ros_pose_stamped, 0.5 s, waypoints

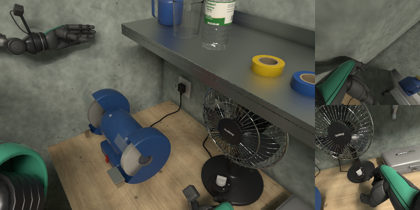R 258 -566 110, 70 31 -64, 41 -91 0, 27, tips 15 18 124, 15 76 125, 7 44 74, -10 40 66, -21 39 59. L 604 -123 426, 20 -98 -7, -98 -21 1, 96, tips 15 12 123, 21 -106 124, 4 -106 125, -13 -107 122, -28 -104 102. Camera -139 -508 697, 80 16 -58, 19 -98 0
right_pose: {position: {x: 0.2584, y: -0.5661, z: 0.1098}, orientation: {x: -0.886, y: -0.192, z: -0.413, w: 0.087}}
right_gripper: {position: 0.0268}
right_thumb: {thumb_x: 0.0151, thumb_y: 0.0180, thumb_z: 0.1241}
right_index: {index_x: 0.0147, index_y: 0.0758, index_z: 0.1253}
right_middle: {middle_x: 0.0067, middle_y: 0.0439, middle_z: 0.0739}
right_ring: {ring_x: -0.0096, ring_y: 0.0403, ring_z: 0.0658}
right_little: {little_x: -0.0208, little_y: 0.0391, little_z: 0.0591}
left_pose: {position: {x: 0.6042, y: -0.1231, z: 0.4264}, orientation: {x: 0.571, y: -0.460, z: 0.526, w: 0.431}}
left_gripper: {position: 0.0960}
left_thumb: {thumb_x: 0.0151, thumb_y: 0.0120, thumb_z: 0.1231}
left_index: {index_x: 0.0211, index_y: -0.1056, index_z: 0.1242}
left_middle: {middle_x: 0.0040, middle_y: -0.1062, middle_z: 0.1253}
left_ring: {ring_x: -0.0126, ring_y: -0.1069, ring_z: 0.1215}
left_little: {little_x: -0.0281, little_y: -0.1044, little_z: 0.1022}

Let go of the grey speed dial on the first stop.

finished: true
